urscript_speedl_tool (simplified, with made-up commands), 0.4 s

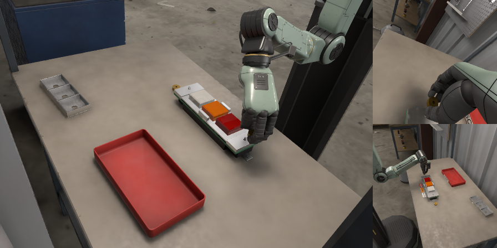R 225 504 572, 0 100 0, 6 0 -100, 20, tips 20 36 149, 31 74 150, 8 75 150, -13 52 68. Base. Camera 597, 7 65 75, 99 -10 0

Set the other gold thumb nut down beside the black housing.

speedl(in_tool([0.025, 0.042, 0.009, 0.00, 0.01, 0.68]), a=5)
rq_move(244)
set_thumb([-0.001, -0.003, 0.001])
set_index([0.000, 0.000, 0.000])
set_middle([0.000, 0.002, 0.000])
set_ring([0.000, -0.003, 0.002])
set_base([0.000, 0.000, 0.000])
